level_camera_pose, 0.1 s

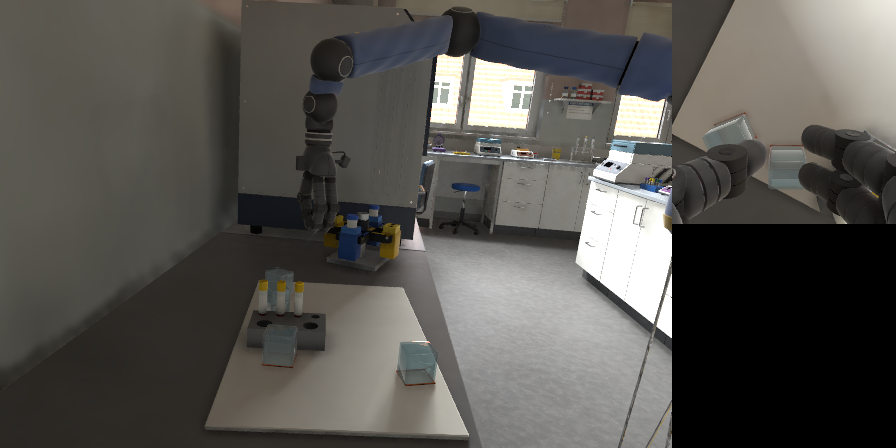R -33 256 1056, 1 100 -1, 49 -1 -87, 23, tips 0 -24 177, 15 22 178, -15 22 178. Base. Camera 463, 2 24 97, 100 -7 0
R492564514501600499549499413023t500500500i500500500m500500500 B500500500

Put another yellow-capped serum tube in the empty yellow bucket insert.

R490566498500600499549499413023
